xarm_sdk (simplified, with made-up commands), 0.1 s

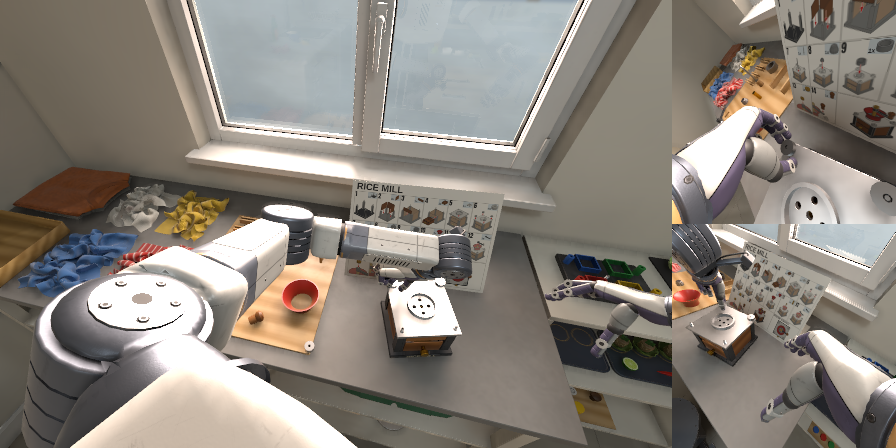R 632 -101 223, -34 26 -90, 61 79 0, 96, tips 15 -12 123, 21 106 124, 4 106 125, -13 107 122, -28 104 102. L 530 240 130, 0 0 -100, 9 -100 0, 30, tips 15 -24 124, 24 -69 125, 7 -70 125, -10 -40 66, -21 -39 59. Base. Camera 111 56 754, 53 49 -69, 68 -74 0
right.set_servo_cartesian([632.3, -101.2, 223.1, -179.9, -25.7, 142.3])
right.set_gripper_position(850)
right.move_thumb(15.0, -12.1, 123.1)
right.move_index(21.1, 105.7, 124.2)
right.move_middle(4.0, 106.4, 125.3)
right.move_ring(-12.5, 106.7, 121.6)
right.move_little(-28.1, 104.4, 102.2)
left.set_servo_cartesian([530.4, 239.6, 130.2, -179.9, 0.1, 5.0])
left.set_gripper_position(267)
left.move_thumb(15.0, -24.5, 124.2)
left.move_index(23.9, -69.4, 125.4)
left.move_middle(6.5, -69.7, 125.4)
left.move_ring(-9.8, -40.2, 65.8)
left.move_little(-21.3, -38.7, 59.3)
base.move(0.0, 0.0, 0.0)

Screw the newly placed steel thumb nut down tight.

right.set_servo_cartesian([632.1, -101.8, 223.1, -179.9, -25.7, 142.3])
right.move_thumb(14.9, -12.0, 123.1)
right.move_index(21.1, 105.6, 124.3)
right.move_ring(-12.6, 106.7, 121.6)
right.move_little(-28.2, 104.3, 102.2)
left.set_servo_cartesian([530.6, 239.3, 130.4, -179.8, 0.2, 4.7])
left.set_gripper_position(194)
left.move_thumb(15.0, -28.5, 124.2)
left.move_index(23.9, -64.5, 125.4)
left.move_middle(6.5, -64.8, 125.4)
left.move_little(-21.1, -38.6, 59.2)
base.move(0.0, -0.1, 0.0)
